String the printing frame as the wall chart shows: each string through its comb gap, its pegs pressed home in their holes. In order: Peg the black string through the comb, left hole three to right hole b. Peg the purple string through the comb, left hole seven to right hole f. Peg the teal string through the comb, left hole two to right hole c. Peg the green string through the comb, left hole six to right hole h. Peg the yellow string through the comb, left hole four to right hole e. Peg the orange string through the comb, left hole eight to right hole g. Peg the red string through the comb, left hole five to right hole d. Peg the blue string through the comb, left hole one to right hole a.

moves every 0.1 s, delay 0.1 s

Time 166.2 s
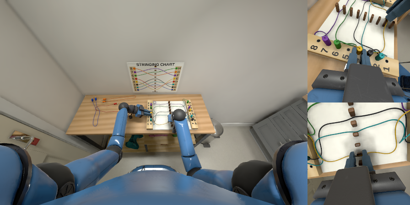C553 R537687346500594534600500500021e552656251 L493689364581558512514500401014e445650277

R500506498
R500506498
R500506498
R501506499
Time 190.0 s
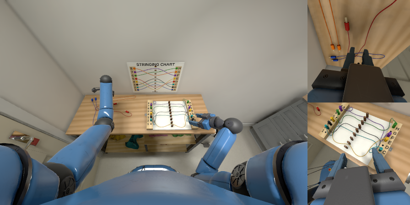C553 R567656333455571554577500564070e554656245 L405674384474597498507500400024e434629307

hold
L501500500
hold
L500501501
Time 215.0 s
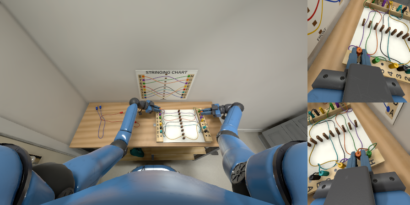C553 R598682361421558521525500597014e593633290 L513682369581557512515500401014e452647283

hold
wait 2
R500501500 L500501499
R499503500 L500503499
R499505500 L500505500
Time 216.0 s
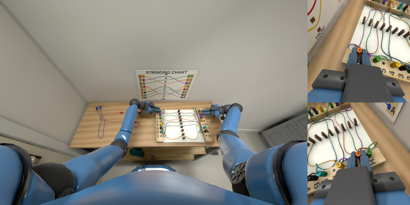C553 R597685362421557521525500597014e593632291 L513685369581557512515499401014e452647283

R500506500 L500507500501500501500
R500507500 L500508500
R500509500499500499500 L500508500499500502500
R500508500499500498500 L500508500499500502500
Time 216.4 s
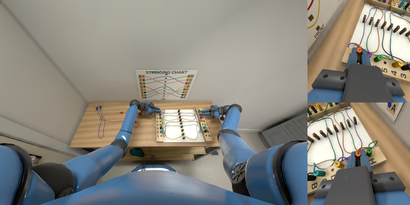C553 R598687362421557521525500597014e594631292 L513687369581557512515501401014e452647284

R499509500 L500509500
R499511500 L501511500499500502500
R500514500498500498500 L501513501
R499513501 L501510501
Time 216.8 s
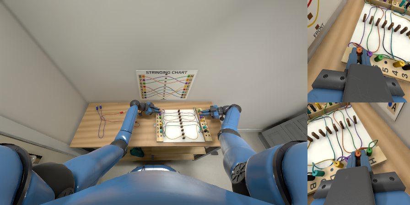C553 R598689363422558521526499597014e595631293 L513688370581557512515501401014e452647285

hold
hold
R500505500 L500505500
R500501500498500499510 L499501499499500503510
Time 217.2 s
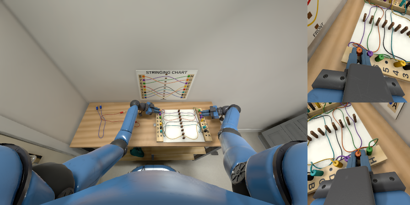C553 R598689363422558521525499597014e594631293 L513688370581557512515501401014e452647285

R500500500499500499507 L499500499499500502507
hold
hold
R500499500
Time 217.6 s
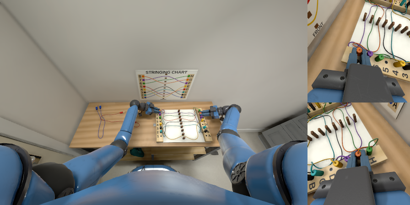C553 R597689361422559521525500597023e593631291 L513688368580558512515500401022e452647283

L500499500500500501500
R501498500 L499498500
R507493498 L493493499
R514485496500501501500 L485486497500499500500
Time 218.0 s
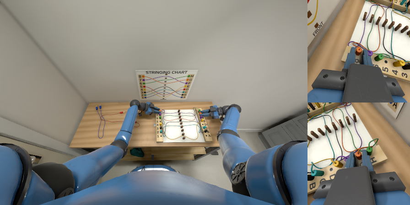C553 R598688361422559520525500597021e594631291 L512687368580559512515500401021e451647282

R515473495501501505500 L478476496500495502500
R512466495502502507500 L474468495499491504500
R507469500502504501500 L474465496498484506500
R500475505501507493500 L474467497496477508503
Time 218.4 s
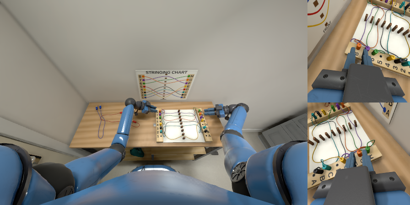C553 R604675360420555525529499596021e596632288 L500674367574564523529500404021e448650275

R491476505500509492500 L474474498495473510500
R482475500500511496500 L474481500494472510500
R469482489499510503500 L475486502493471509500
R460491480498509507500 L475490502492471508500
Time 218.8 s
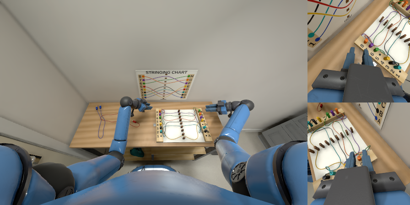C553 R597665359429560536543498590021e585642280 L489665367549576543566499425024e449652269

R461496482496512500500 L476493503491471507500
R463496488494516492500 L475494504490471507500
R462492490494518491500 L475495504490472505500
R461488490496519495500 L475496505490471504500
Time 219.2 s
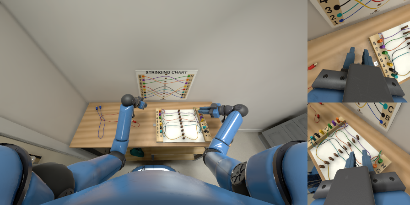C553 R582663354440566545560500580021e569652266 L479662368524585547590499456024e451651273

R467484492497516498500 L475498505489471503500
R477483494498512499500 L476497505490471502500
R489489497 L477497506492471501500
R497497499500501500500 L477498506493470501500
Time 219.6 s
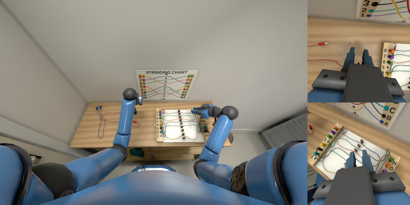C553 R569656350454571554576500565021e561654259 L468661370502592539600498500024e453647282

L476500506495469501500
L476500506498469500500
L475501506499470500500
L475504507499470500500
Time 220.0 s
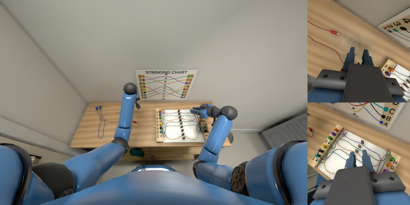C553 R569656350454571554576500565021e561654259 L457661373485594530589500546024e453644288

L477510510497471496500
L479516511494473491500
L481520511491477485500
R499500500 L484521510490480480500
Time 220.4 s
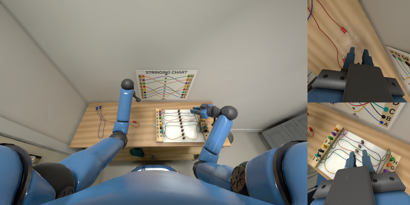C553 R569656350454571554576500565021e561654259 L447667378484598515561498579024e449639297

L485517507490482478500
L486511505490483477500
L486505504491483477500
L484501505492481478500
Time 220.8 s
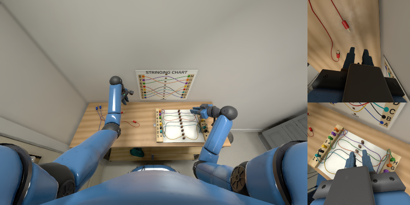C553 R569656350454571554576500565021e561654259 L440674381520598497532496595024e438632305

L481499507494477482500
L479497508495475486500
L479498509497475493500
L479500509498476500500
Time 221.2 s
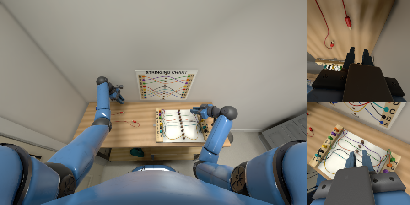C553 R569656350454571554576500565021e561654258 L432673384541591500500500600024e428628307

L481502509499478505500
L483502508500480507500
L490501505501488505500
hold
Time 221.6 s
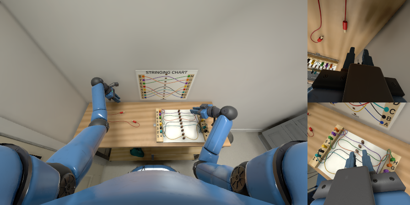C553 R569656350454571554576500565021e561654259 L424674388533594511468500595024e427630305

hold
L500500499500500500500
hold
B499500500
B490502500
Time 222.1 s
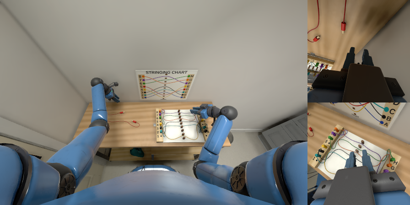C553 R569656350454571554576500565021e561654258 L424674388533594512467500594024e427630305

B476504500
L500497497 B463506499
B460507499
B466506500
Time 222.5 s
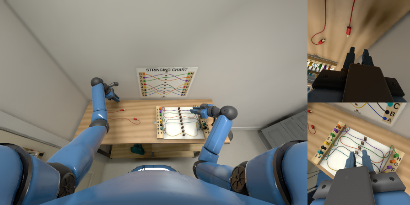C553 R569656350454571553576500565021e561654255 L424674387532594511467500594024e427630302

B480503500
hold
hold
hold
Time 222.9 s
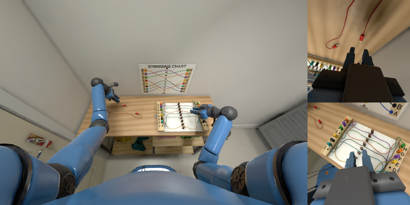C553 R569656351454570554576500565021e561655260 L424673389533594512467499594024e428630307

hold
hold
hold
hold
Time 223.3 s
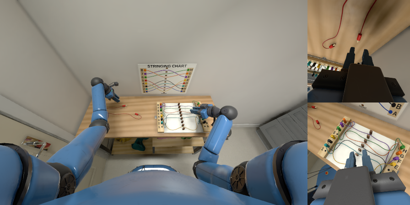C553 R569656351454571554576500565021e561654259 L424673388533594512467500594024e427630306

hold
hold
L501501501500500499500
L504506500502500495500
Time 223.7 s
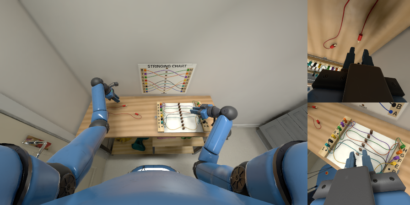C553 R569656350454571554576500565021e561654258 L424674388533594511467500594024e427630304

L507513502504499490500
L511520504504499487500
L512526506505499486500
L509530505504499489500
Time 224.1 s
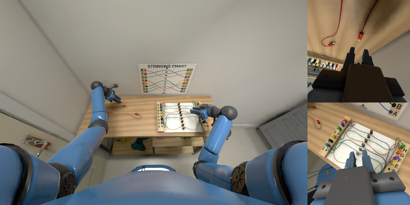C553 R569656350454571554576500565021e561654259 L429683390549585517466500594024e425630304

L505530503502499494500
L502526501502500498500
L500521499501500499500
L500516499
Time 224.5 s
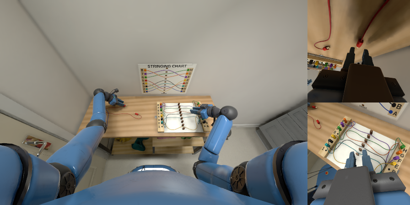C553 R569656350454571554576500565021e561654258 L430694391554582519466500594024e424628306

L500512500
L500506500
L500501500
L500500500
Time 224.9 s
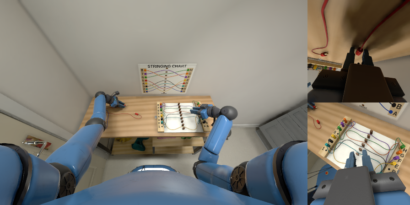C553 R569656350454571554576500565021e561654258 L430698391554582519466500594024e423627306

hold
hold
L500500500500500500476
hold
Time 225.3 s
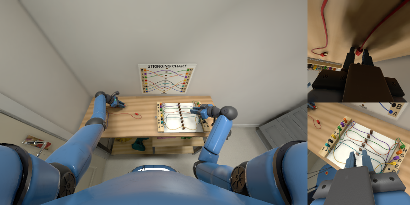C553 R569656350454571554576500565021e561654259 L430698391554582519466500594022e423627307

hold
hold
hold
hold
R495499500500499500540 L501484500500502501500
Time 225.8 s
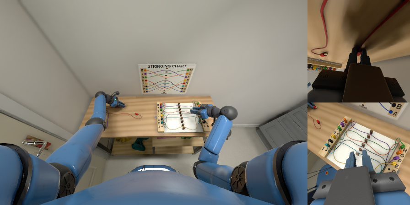C553 R569656350454571554576500565021e561654259 L430698391554582520466500594014e423627307

R489498500501498500540 L503468499500505503500
R486498500501497501540 L506455497499510506500
R483498501501496501540 L509448494498515508500
R482498501501496501540 L512448493498522505500
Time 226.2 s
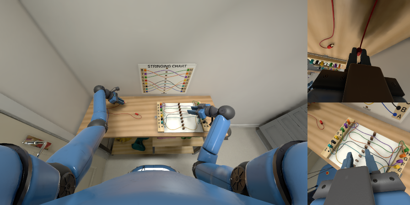C553 R563655351451570553573500568049e560655258 L433680390549586512479498598014e427629306

R481498501501496501540 L515457492498527502500
R481499501501496501531 L513477494499526510500
R481499501501496501500 L511495496501521520500
R482499501501496501500 L509501498504516525500
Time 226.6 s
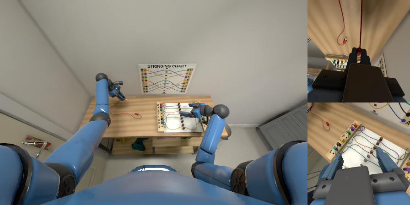C553 R554655351447568551569500572094e559655258 L438669387535594495516500599014e433624312

R482499501501496501500 L506498500506513528500
R481500500501496502500 L504492501507511529500
R481500500501496502500 L504486500508510529500
R481500501501495501500 L504478499510509529500
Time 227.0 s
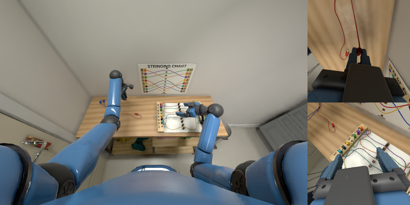C553 R546655352443567548565500576094e557655257 L440666387492600503534500594014e445629308

R481500501501495501500 L505470497511509529500
R481500501501496501500 L507460493512511527500
R481501501501496501500 L510453489512514524500
R481501500501496501500 L512451486511520518500
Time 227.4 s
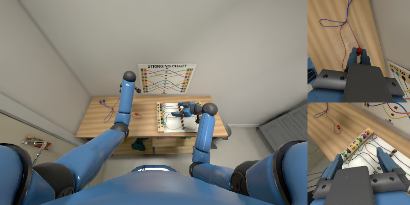C553 R537655353439565545559500581094e556655258 L443649384457586526550499587014e456636300

R481501501501496501500 L514453486508526511500
R481502501501496501500 L513457488506529507500
R481502501501496502500 L513461490506530505500
R481502501500496502500 L513462490506531504500
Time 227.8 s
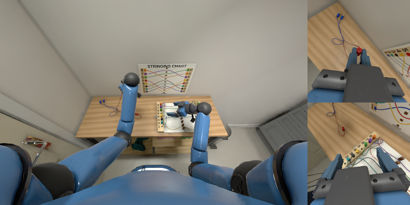C553 R529656353435563542554500584094e555655258 L450629379464576553582499558014e457641292

R482503501500496501500 L513461490507530504500
R482503501501496501500 L512461491509530503500
R482503501501496501500 L512460491510530502500
R482504501501496501500 L511460492511529501500
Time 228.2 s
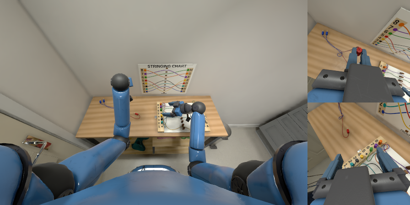C553 R520658354431562538549500587094e554655259 L455612374490567574599499515014e454642292

R481504501501496501500 L510460493512529500500
R482504501501497501500 L509460493512528499500
R482504501500497501500 L508461494511526498500
R482505501500496502500 L506461495510525497500
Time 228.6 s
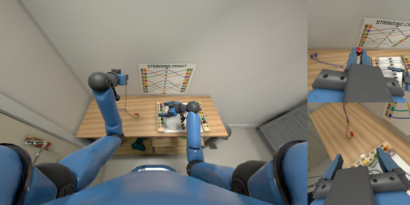C553 R511660354428560534543500590094e553655260 L460592370528551582595500468014e445639297

R482505501501496502500 L505460495509525496500
R482505501501496501500 L504457496508524496500
R483504501501496501500 L503453496506524496500
R484505501500496501500 L502444496506523494500
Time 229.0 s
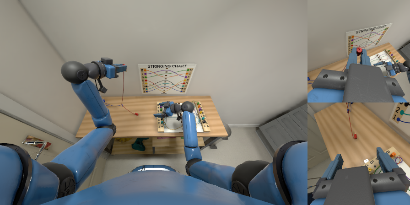C553 R504662355425559531538500593094e552654262 L462575369555541573579501439014e433629308

R486505501500497501500 L501436497507521493500
R488504500500498501500 L500432498508517492500
R490503500500498501500 L500433499507511492500
R494501500 L500438499505507494500
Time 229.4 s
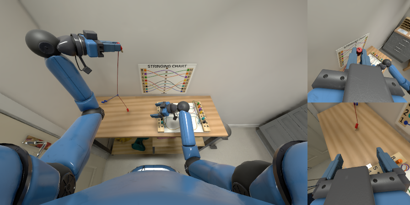C553 R499664355423558528534500594094e551654263 L462547368576527559562501421014e421610320

L500445499503504496500
R501500499 L501454498502502497500
L501463498501501498500
L500479499
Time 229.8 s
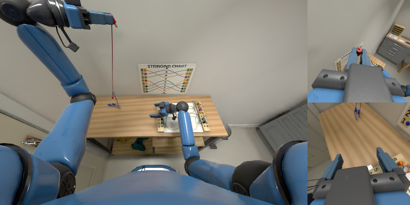C553 R498664355423557527534500594094e551654263 L462526367580522557558500418014e417592326

L500493500
hold
hold
hold
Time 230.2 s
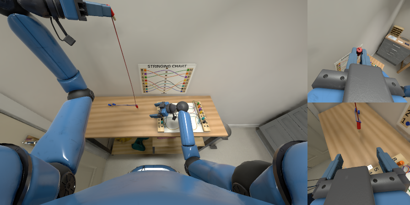C553 R498664355423557527534500594094e551654263 L462524367580521557558500418014e417591327

hold
hold
hold
hold
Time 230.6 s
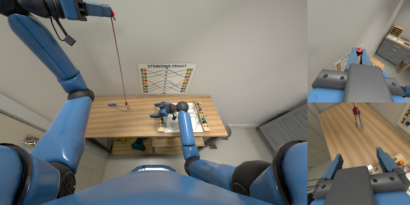C553 R498664355423557527534500594094e551654263 L462524367580521557558500418014e417591327

hold
hold
hold
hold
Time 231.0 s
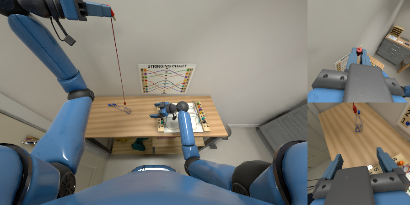C553 R498664355423557527534500594094e551654263 L462524367580521557558500418014e417591327

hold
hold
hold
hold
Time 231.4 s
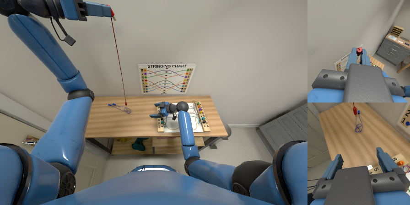C553 R498664355423557527534500594094e551654263 L462524367580521557558500418014e417591327

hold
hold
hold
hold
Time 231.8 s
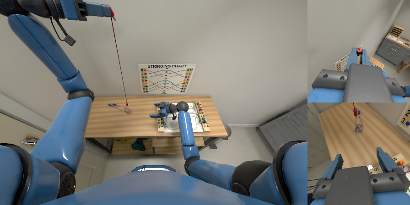C553 R498664355423557527534500594094e551654263 L462524367580521557558500418014e417591327

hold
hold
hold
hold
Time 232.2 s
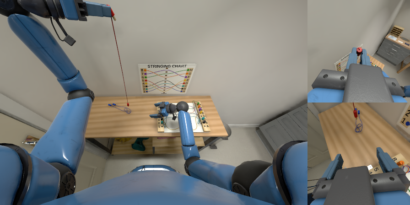C553 R498664355423557527534500594094e551654263 L462524367580521557558500418014e417591327

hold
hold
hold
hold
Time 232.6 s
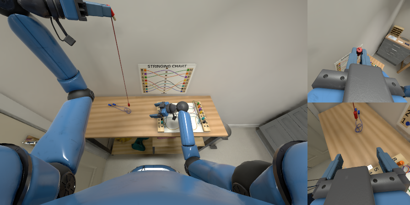C553 R498664355423557527534500594094e551654263 L462524367580521557558500418014e417591327

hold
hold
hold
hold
